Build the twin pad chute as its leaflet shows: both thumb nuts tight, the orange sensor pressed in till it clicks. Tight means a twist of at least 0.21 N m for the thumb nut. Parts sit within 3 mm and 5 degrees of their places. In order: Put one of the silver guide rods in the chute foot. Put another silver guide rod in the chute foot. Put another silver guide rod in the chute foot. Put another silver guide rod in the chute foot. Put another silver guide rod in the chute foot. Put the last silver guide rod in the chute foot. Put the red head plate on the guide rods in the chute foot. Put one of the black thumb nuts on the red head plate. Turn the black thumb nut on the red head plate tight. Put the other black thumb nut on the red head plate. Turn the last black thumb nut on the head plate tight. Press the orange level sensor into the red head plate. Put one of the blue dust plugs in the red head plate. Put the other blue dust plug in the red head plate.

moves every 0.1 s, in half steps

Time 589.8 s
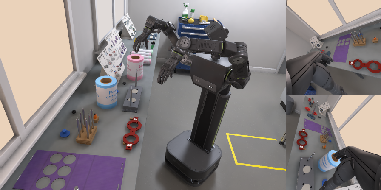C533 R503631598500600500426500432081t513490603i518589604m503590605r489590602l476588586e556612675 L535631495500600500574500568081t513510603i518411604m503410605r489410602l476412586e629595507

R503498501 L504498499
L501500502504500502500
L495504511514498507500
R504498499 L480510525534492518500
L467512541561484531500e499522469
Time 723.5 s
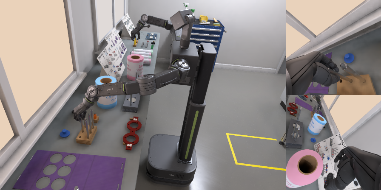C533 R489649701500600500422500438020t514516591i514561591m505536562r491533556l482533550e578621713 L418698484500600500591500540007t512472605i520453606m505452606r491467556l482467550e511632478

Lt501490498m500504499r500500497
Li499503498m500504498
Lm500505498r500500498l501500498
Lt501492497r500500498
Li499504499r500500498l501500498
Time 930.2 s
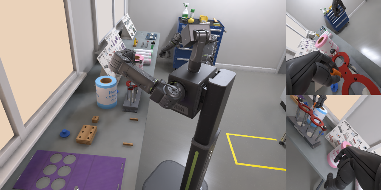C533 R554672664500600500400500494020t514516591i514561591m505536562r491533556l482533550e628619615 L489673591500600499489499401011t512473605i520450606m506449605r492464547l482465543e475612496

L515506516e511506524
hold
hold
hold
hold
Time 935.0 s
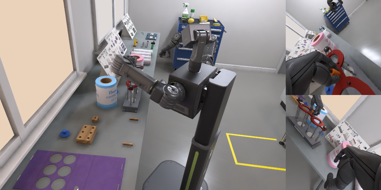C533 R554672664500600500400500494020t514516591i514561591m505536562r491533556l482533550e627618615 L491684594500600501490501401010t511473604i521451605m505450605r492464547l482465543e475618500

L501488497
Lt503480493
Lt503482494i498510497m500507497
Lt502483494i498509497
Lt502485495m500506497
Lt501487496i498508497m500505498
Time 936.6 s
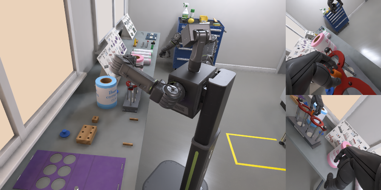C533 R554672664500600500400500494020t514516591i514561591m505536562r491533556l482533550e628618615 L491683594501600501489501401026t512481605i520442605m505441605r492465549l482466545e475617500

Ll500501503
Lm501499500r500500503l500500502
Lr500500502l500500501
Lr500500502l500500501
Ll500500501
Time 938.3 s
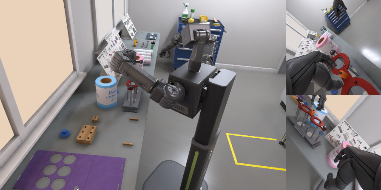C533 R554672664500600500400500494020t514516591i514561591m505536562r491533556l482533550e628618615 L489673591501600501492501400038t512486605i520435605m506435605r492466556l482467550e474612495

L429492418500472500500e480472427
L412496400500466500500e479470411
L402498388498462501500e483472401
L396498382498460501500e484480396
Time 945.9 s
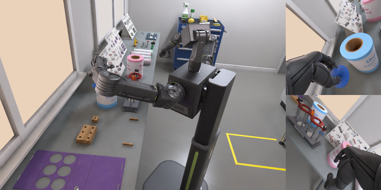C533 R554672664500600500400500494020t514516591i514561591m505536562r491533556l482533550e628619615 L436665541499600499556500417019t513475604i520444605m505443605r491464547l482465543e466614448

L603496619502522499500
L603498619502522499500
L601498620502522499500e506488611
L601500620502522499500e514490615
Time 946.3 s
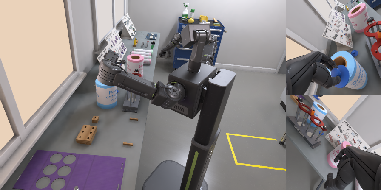C533 R554672664500600500400500494020t514516591i514561591m505536562r491533556l482533550e628619615 L453665562500600499544500410019t513475604i520444605m505443605r491464547l482465543e466611466

L602500617502522499500e521494618
L602498617502522499500e527502617
L600498619503522501500e535506618
L600498619503522501500e542514618
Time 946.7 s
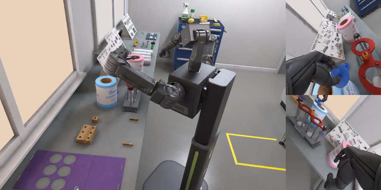C533 R554672664500600500400500494020t514516591i514561591m505536562r491533556l482533550e628619615 L470665582500600499532499405019t513475604i520444605m505443605r491464547l482465543e471610486

L597498614503522501500e547518615
L592500607502520499500e552524607
L581506593503518501500e551528596
L565522577503516501500e546534580
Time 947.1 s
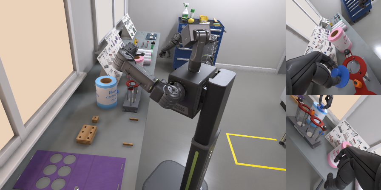C533 R554672664500600500400500494020t514516591i514561591m505536562r491533556l482533550e628619615 L487666601500600499521499402019t513475604i520444605m505443605r491464547l482465543e479613504

L546536556503512501500
L529550533
L514550514e507540524
L505540504e498538511
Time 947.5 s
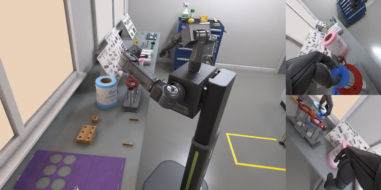C533 R554672664500600500400500494020t514516591i514561591m505536562r491533556l482533550e628619615 L493673609500600499515499401019t513475604i520444605m505443605r491464547l482465543e484619512

L502524499t500494498i499504499m500504498e495530503
hold
hold
Lt500493499m500504499
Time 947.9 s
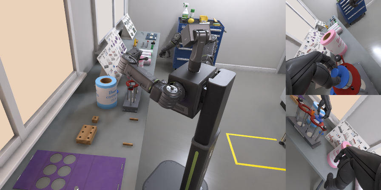C533 R554672664500600500400500494020t514516591i514561591m505536562r491533556l482533550e628618615 L493676610500600500515500401020t512476604i520444605m505444605r491464547l482465543e483622512

hold
hold
hold
hold
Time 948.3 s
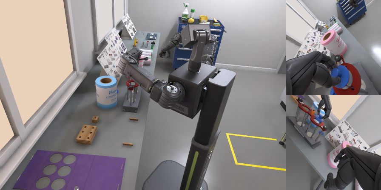C533 R554672664500600500400500494020t514516591i514561591m505536562r491533556l482533550e628618615 L493676609500600500515500401020t512477605i520444605m505444605r491464547l482465543e483622512

L499498496
hold
hold
L501498494
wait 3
L502502496
L501504494
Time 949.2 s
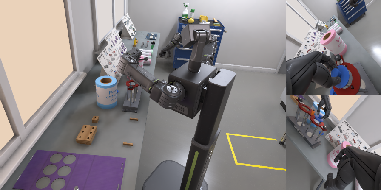C533 R554672664500600500400500494020t514516591i514561591m505536562r491533556l482533550e628618615 L493677609500600500515500401020t512477605i520444605m505444605r491464547l482465543e483622512

L501508494
L501510494
L502512496
L501514497
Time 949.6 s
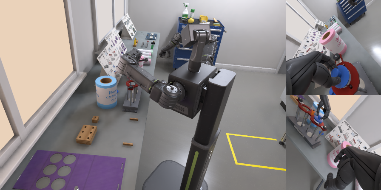C533 R554672664500600500400500494020t514516591i514561591m505536562r491533556l482533550e628618615 L493679609500600500515500401020t512477605i520444605m505444605r491464547l482465543e482623512

L501514497
L501514497
L499510496
L499508496
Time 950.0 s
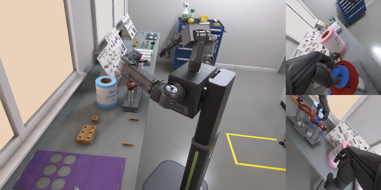C533 R554672664500600500400500494020t514516591i514561591m505536562r491533556l482533550e628618615 L493681609500600500515500401020t512477605i520444605m505444605r491464547l482465543e482625512

hold
hold
hold
Lt500494498i500502499m500503499
Lt500498500i500501500m500501500
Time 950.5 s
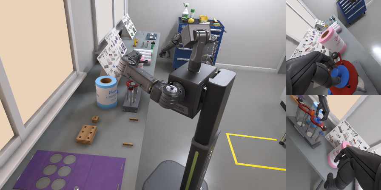C533 R554672664500600500400500494020t514516591i514561591m505536562r491533556l482533550e628618615 L493682609500600500515500401020t512477604i520444605m505444605r491464547l482465543e482625512

Lt500501500i500499500m500499500
L502498496t500501500i500499500m500499500
Lt500502500i500498500m500498500
Lt500503500i500497500m500497500
Lt500507500i500494500m500494500r500501501l500500501
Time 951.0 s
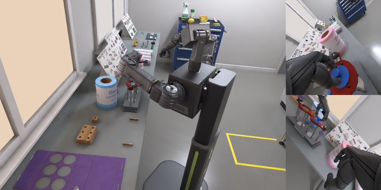C533 R554672664500600500400500494020t514516591i514561591m505536562r491533556l482533550e628618615 L493682609500600500515500401026t512480605i520441605m505440605r491464547l482465543e482625512

Lt500508500i500493500m500494500r500500503
Li500495500r500501504l501502504
Ll501502505
Lr500502505
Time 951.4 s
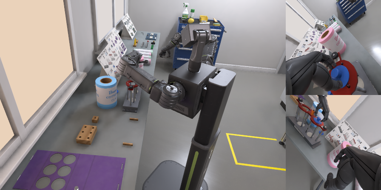C533 R554672664500600500400500494020t514516591i514561591m505536562r491533556l482533550e628618615 L493682609500600500515500401039t512486605i520435605m506435605r491465551l482467547e482625512

hold
Ll500500501
Lr500500502l500500501
Ll500500501
Ll500500501
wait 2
R502488496 L501488497
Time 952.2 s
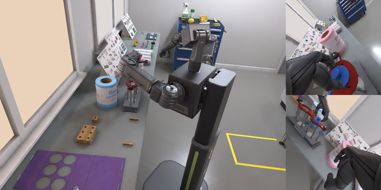C533 R554672664500600500400500494020t514516591i514561591m505536562r491533556l482533550e628618615 L493682609500600500515500401039t512487605i520435605m506435605r491466555l482467549e482625512

R502476496 L499476496
R501462494 L497452492
R501454494 L492438481
R501452494 L480440458e480464463
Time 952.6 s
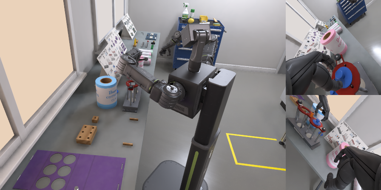C533 R554667664500600500400500494020t514516591i514561591m505536562r491533556l482533550e628617614 L493675608500600500515500401039t512487605i520435605m506435605r491466555l482467549e482622511

R499450496 L464454431e463468440
R499456496 L445472402e449470412
R499462496 L431486380500498500500
R501476494 L422494364
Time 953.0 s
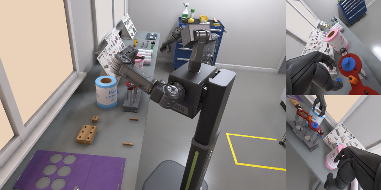C533 R554660664500600500400500494020t514516591i514561591m505536562r491533556l482533550e627614614 L484669594499600501516501401039t512487605i520435605m506435605r491466555l482467549e474616497

R502486496 L420498357
L412498345499498498500e456504349
L404498333497496499500
L399498322497496499500
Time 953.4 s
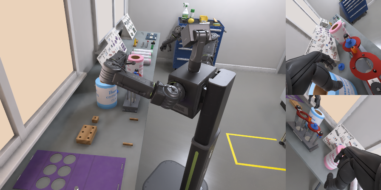C533 R554658664500600500400500494020t514516591i514561591m505536562r491533556l482533550e627614614 L469669569499600501517501402039t512487605i520435605m506435605r491466555l482467549e465617471

L400500319497496499500
L403500327499496498500e509534343
L406502337e522530359
L405502335497496499500
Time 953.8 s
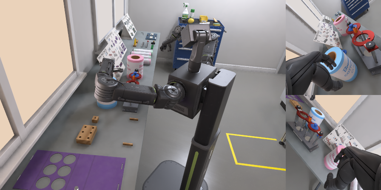C533 R554658664500600500400500494020t514516591i514561591m505536562r491533556l482533550e627614614 L452669540500600501520501402039t512487605i520435605m506435605r491466555l482467549e465622443

L401504328497496499500
L398508320497496499500
L399510322
L405510330
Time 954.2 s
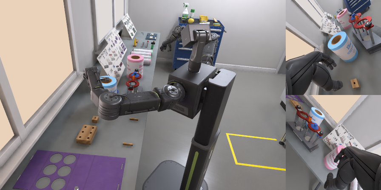C533 R554658664500600500400500494020t514516591i514561591m505536562r491533556l482533550e627614614 L434670512500600501522501402039t512487605i520435605m506435605r491466555l482467549e472630422

L412512345497498499500
R502500499 L420512357
L423512366e520510475
L434508383e512502485
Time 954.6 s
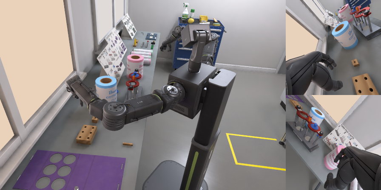C533 R554658664500600500400500494020t514516591i514561591m505536562r491533556l482533550e627614614 L420672487500600501523500403039t512487605i520435605m506435605r491466555l482467549e477634414

L445506402
L461504430
L475504452498498501500
L488502474
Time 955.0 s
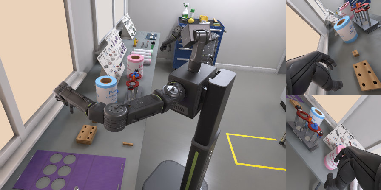C533 R554658664500600500400500494020t514516591i514561591m505536562r491533556l482533550e627614614 L412673473500600500523500403039t512487605i520435605m506435605r491466555l482467549e478634413

hold
hold
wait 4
R502500499 L503500501
hold
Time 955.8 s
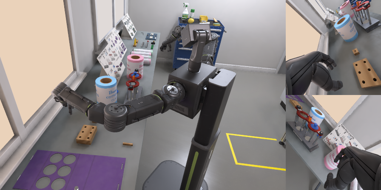C533 R554658664500600500400500494020t514516591i514561591m505536562r491533556l482533550e627614614 L411673472500600500523500403039t512487605i520435605m506435605r491466555l482467549e478634413

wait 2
L502498499
R504498499
R511496502501502502500
R520496506499504503500
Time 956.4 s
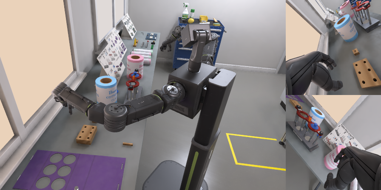C533 R554658664500600500400500494020t514516591i514561591m505536562r491533556l482533550e627614614 L411673472500600500523500403039t512487605i520435605m506435605r491466555l482467549e478634413

R532496508498508504500e517504493
R540496510497510507500e525506491
R545496511497512507500e531510489
R551500512497512509500e535520491
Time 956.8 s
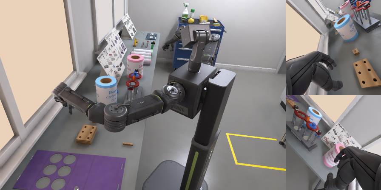C533 R560658666496600499400496500020t514516591i514561591m505536562r491533556l482533550e632616612 L411673472500600500523500403039t512487605i520435605m506435605r491466555l482467549e478634413

R554504510495512511500e538524489
R552512506492512513500e540534488
R544518502488512515500e538542489
R534524497487510516500
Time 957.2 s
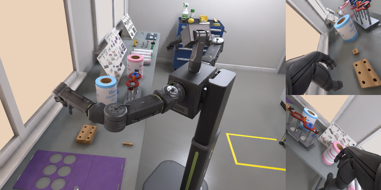C533 R568659668488599495401489507020t514516591i514561591m505536562r491533556l482533550e639621610 L411673472500600500523500403039t512487605i520435605m506435605r491466555l482467549e478634413

R519530492485506517500e526556495
R500534486486502519500e516562502
R478536478484498520500e506568508
R457532471484492520500e489566512
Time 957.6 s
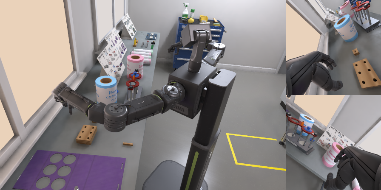C533 R569665666477596487403478511020t514516591i514561591m505536562r491533556l482533550e642631610 L411673472500600500523500403039t512487605i520435605m506435605r491466555l482467549e478634413

R434528462485486517500e476568518
R409528450487478516500e459568525
R384524433487470513500e441562530
R364518417491462511500e423536536
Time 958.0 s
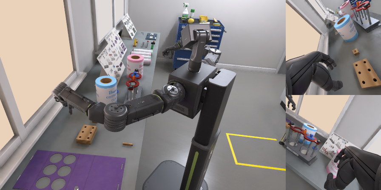C533 R554670658470592476405470503020t514516591i514561591m505536562r491533556l482533550e636643614 L411673472500600500523500403039t512487605i520435605m506435605r491466555l482467549e478634413

R355502404494458506500e410516538
R357486396502456503500e406496536
R366474392509456499500e403484531
R382466394517456496500e404470525
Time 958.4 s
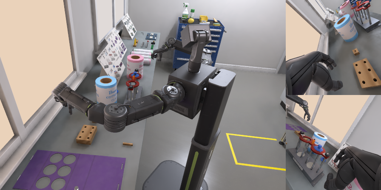C533 R529669641476591468408468478020t514516591i514561591m505536562r491533556l482533550e621644620 L411673472500600500523500403039t512487605i520435605m506435605r491466555l482467549e478635413

R399460399520458494500e408452517 Le499494503
R417458406523462492500e414442511
R433456420527468490500e428434504
R449458433528474488500e437428499
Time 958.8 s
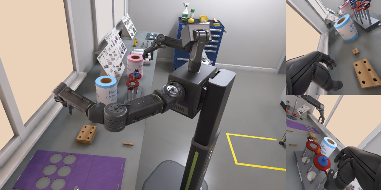C533 R514663625487596476414477454020t514516591i514561591m505536562r491533556l482533550e606635622 L411673472500600500523500403039t512487605i520435605m506435605r491466555l482467549e478634413

R464460445528478488500e448428494
R476464456527482490500e456432491
R483470468525486491500e468438488 L503498501
R490474478523490492500e475448488
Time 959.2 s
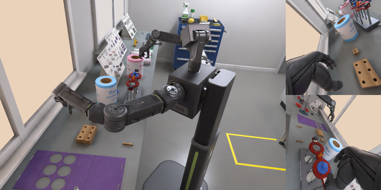C533 R508657617496599491420491441020t514516591i514561591m505536562r491533556l482533550e599623621 L411673472500600500523500403039t512487605i520435605m506435605r491466555l482467549e478634413

R495480484517492493500e481458489
R498484489513494494500e485470491
Re491482494
hold
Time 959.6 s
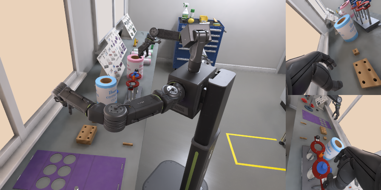C533 R507654616500600499422500438020t514516591i514561591m505536562r491533556l482533550e596617620 L411673472500600500523500403039t512487605i520435605m506435605r491466555l482467549e478634413

hold
hold
hold
hold
B501497505
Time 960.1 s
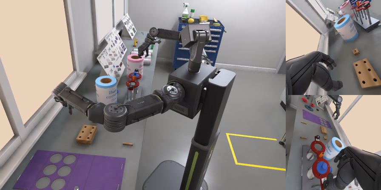C533 R507654616500600500422500438020t514516591i514561591m505536562r491533556l482533550e596617619 L411673472500600500523500403039t512487605i520435605m506435605r491466555l482467549e478634413

B504490516
B509481531
B513472544
R503502508500500500500 B517465556
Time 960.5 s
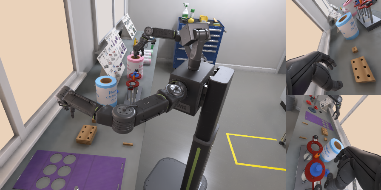C533 R496654617500600500429500430020t514516591i514561591m505536562r491533556l482533550e587617628 L416673464500600500533500406039t512487605i520435605m506435605r491466555l482467549e487634412

B520460565
B521456570
B522455573
B522456573
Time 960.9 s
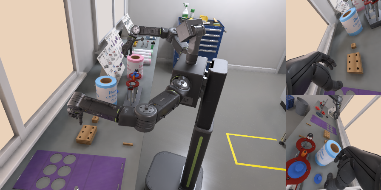C533 R475654617500600500445500416020t514516591i514561591m505536562r491533556l482533550e562617646 L429673450500600500553500415039t512487605i520435605m506435605r491466555l482467549e508634414

B521458569
B519462562
B516468552
B512475540
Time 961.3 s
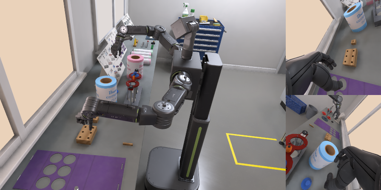C533 R457654613501600500461500408020t514516591i514561591m505536562r491533556l482533550e536617658 L441673441500600500567500425039t512487605i520435605m506435605r491466555l482467549e527634420

B507483526
B503493512
hold
hold
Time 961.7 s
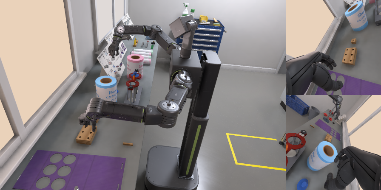C533 R455654612500600500464500407020t514516591i514561591m505536562r491533556l482533550e530617660 L444673439500600500569500428039t512487605i520435605m506435605r491466555l482467549e532634422

hold
hold
hold
hold
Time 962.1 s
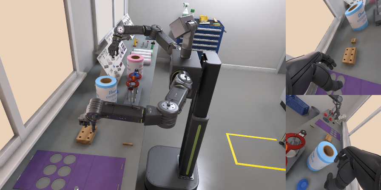C533 R454654612500600500464500407020t514516591i514561591m505536562r491533556l482533550e530617660 L443673439500600500569500428039t512487605i520435605m506435605r491466555l482467549e532634422

hold
hold
hold
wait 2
Rt500499503i500503504m500500503
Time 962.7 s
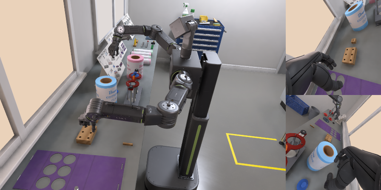C533 R454654612500600500464500407020t514516591i514561591m505536562r491533556l482533550e530617660 L443673439500600500569500428039t512487605i520435605m506435605r491466555l482467549e532634422

Rt500493509i500511511m499502516
Rt500483513i503520513m499520535
Rt501476510i505522509m499540538
Rt500481504i505515502m501550526
